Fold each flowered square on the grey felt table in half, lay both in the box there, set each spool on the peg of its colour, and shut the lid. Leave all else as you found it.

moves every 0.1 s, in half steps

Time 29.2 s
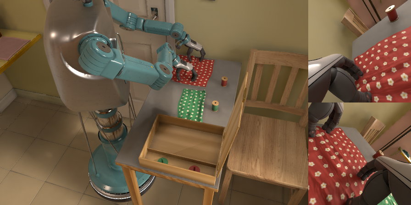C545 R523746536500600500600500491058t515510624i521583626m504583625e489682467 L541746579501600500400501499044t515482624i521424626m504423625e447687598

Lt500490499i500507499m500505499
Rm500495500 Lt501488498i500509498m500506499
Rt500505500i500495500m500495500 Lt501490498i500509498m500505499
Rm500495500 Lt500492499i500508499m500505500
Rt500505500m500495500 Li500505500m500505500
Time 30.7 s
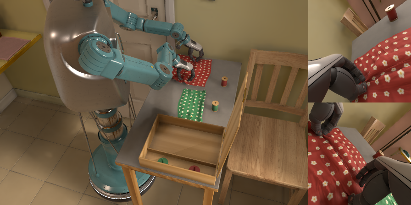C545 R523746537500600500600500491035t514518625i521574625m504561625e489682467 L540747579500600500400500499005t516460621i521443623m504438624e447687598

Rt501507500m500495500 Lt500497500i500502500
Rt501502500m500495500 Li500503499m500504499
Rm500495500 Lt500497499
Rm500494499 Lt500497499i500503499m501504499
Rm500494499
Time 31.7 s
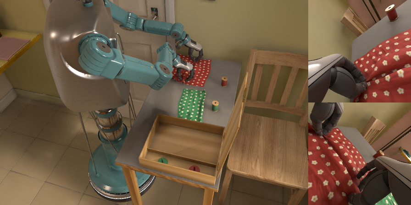C545 R523746537500600500600500491028t515519625i521576625m504548625e489682467 L540747579500600500400500498000t516459622i521445624m505444623e447687598

Rt501518497i500491499m500498499 Lt500495499
Ri500492499m500497499
Rt501510498i500492499m500496499 Lt500494498i500505498m500502499
Rt501506499i500493499m500496499 Lm500503499
R498504499i500494499
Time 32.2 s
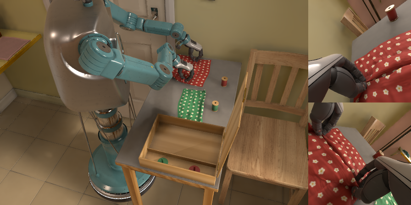C545 R523747536501600500600499491005t516537622i521568625m504546624e489682467 L540747579500600500400500498000t516458622i521445624m505445624e447687598

Rt500505499i500494499
Rt500505498i500495499
Rt500506499
Ri500498500
Rt499505499
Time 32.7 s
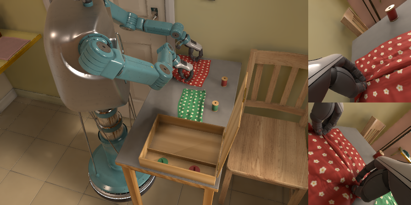C545 R523747536500600500600500491000t517540622i521562624m504545624e489682467 L540747579500600500400500498000t516458622i521445624m505445624e447687598

Rt499505498i500498500
hold
Ri500498500 L500502500
R498496499 L500496500
R498486499 L500488500
R501470498t499504499 L500470500
R501458498 L500456500
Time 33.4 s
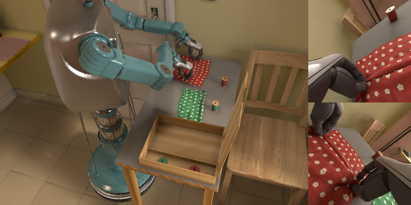C545 R523744536500600500600500491000t518542621i521560624m504545624e490682466 L540744579500600500400500498000t516458622i521445624m505446624e446687599

R500460500 L502458501
R499470502 L502468501
R500484500 L500484500
L500494500
Ri500499500
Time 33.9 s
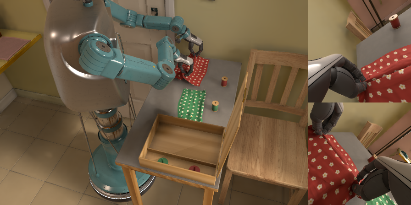C545 R523737536500600500600500491000t518542622i521560624m504545624e492680465 L540737579500600500400500498000t516458622i521445624m505446624e447685600

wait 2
Ri500499499
Le495516482
Le492530465
Le493536459
Le494534457
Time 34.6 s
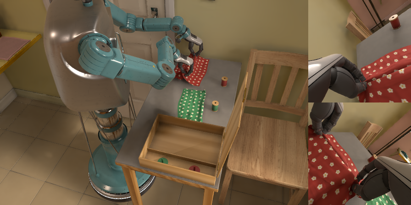C545 R523737536500600500600500491000t518542622i521559623m504545624e491680466 L540737579500600500400500498000t516458622i521445624m505446624e445690595

Le496532456
Le497522463
hold
hold
hold
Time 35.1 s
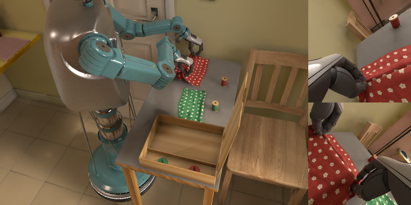C545 R523737536500600500600500491000t518542622i521559623m504545624e491680466 L540737579500600500400500498000t516458622i521445624m505446624e445695588

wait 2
R499498502 L500498500
R495486502 L495486502
R489468504e518480500 L489468504
R481444507e527466504 L481444507
R476426509e530456507 L477426511
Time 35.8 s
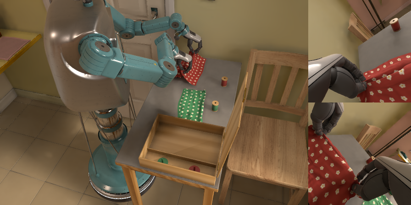C545 R521730537500600500600500492000t518542622i521559623m504545624e494677466 L538730580500600500400500498000t516458622i521445624m505446624e443694590

R473416509e528448511 L473416514
R473420509e529442514 L472420511
R482444505e519458511 L483444507
R496478500e509482504 L497478501
R513516495 L515514496
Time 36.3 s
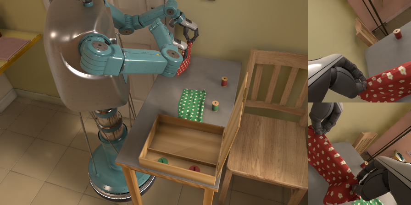C545 R516714539500600500600500492000t518542622i521559623m504545624e500666468 L533714582500600500400500498000t516458622i521445624m505446624e443691596

R529544490 L528544489
R541556484 L541556484
R549556481 L549556481
R554554479 L551554480
R554554479 L554554479
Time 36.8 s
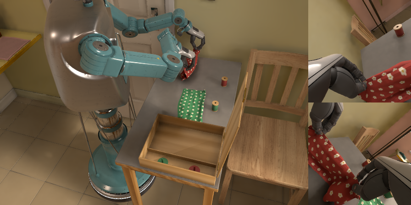C545 R527727535500600499600500491000t518542622i521559623m504545624e500670464 L544727578500600500400500498000t516458622i521445624m505446624e450692589

R552554478 L554554479
R552554478 L552552478
R549550481 L549548481
R545542484 L545544484
R536534486 L537536487
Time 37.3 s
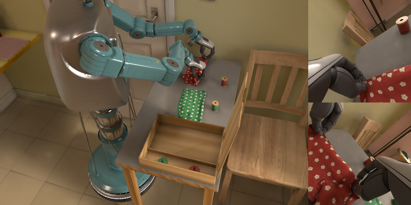C545 R540741530500600499600500491000t518542622i521559623m504545624e498673463 L557741573499600500400499498000t516458622i521445624m505446624e462688578

R528528489 L528528489
R519520493 L519518493
R512512497 L511512496
L505506498
hold
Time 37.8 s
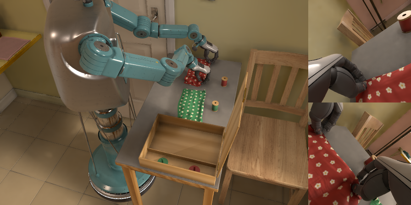C545 R545746528500600500600500491000t518542622i521559623m504545624e497674464 L562746571500600500400500498000t516458622i521445624m505446624e467684574

R501500498
R501500498
hold
hold
R496484500 L496484500
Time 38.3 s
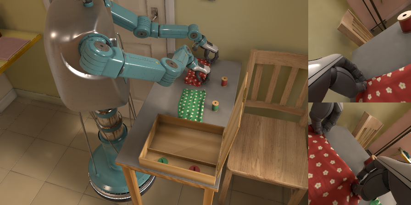C545 R545745528500600500600500491000t518542622i521559623m504545624e497674464 L562745571500600500400500498000t516458622i521445624m505446624e467684574

R488464501 L492464498500502500500
R479438501500502500500 L487440498500504500500
R471420501500504500500e523472480 L481420498500506500500
R468408502500504500500e524466483 L479408497500506500500
R466406502499504502500e521468488 L479406497500506500500
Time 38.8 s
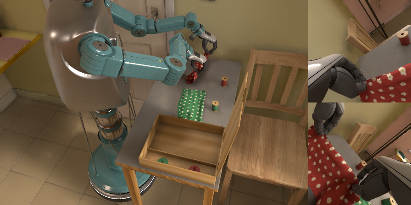C545 R538726528501600500599499489000t518542622i521559623m504545624e502669459 L558726570501600500400501503000t516458622i521445624m505446624e463686580

R466406502499504502500e518470495 L479406497499506502500
R469408501500506500500e516468499 L481406493499508502500
R468412493499508502500e513468500 L490410480499514502500
R466416484499512502500e513470500 L499416464500522500500
R463426476500516500500e515464496 L506426445500528500500
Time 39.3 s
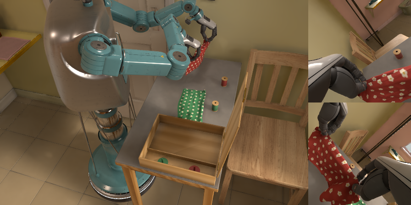C545 R529703526500600501598500481000t518542622i521559623m504545624e506661457 L555703565501600500401501516000t516458622i521445624m505446624e465682584

R456442472500518500500e516458499 L506440432500534500500
R442462477499520502500e514452509 L497462428500536500500
R430484484499522502500e511438519 L483484430499538502500
R426496489499522502500e507430528 L473494432499538502500
R429500491497520501500e500438533 L470496437500536500500e502494505
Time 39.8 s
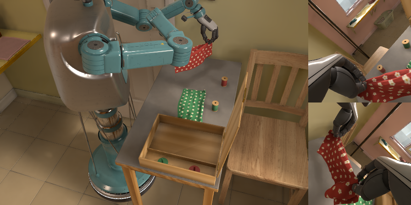C545 R512695521501600501593500464000t518542622i521559623m504545624e510647460 L551696546500600500412500548000t516458622i521445624m505446623e470678580

R444502491497516501500e497458530 L474500448500528500500e499496511
R462502495499512502500e497472521 L483500465500518500500
R481502498 L491502482
hold
hold
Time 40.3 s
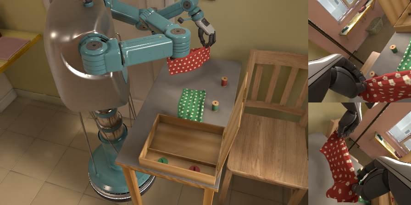C545 R506696520500600500590500457000t518542622i521559623m504545624e509640464 L548696540500600501418500557000t516458622i521445624m505446623e470678581

hold
hold
L500500500500502500500
hold
hold
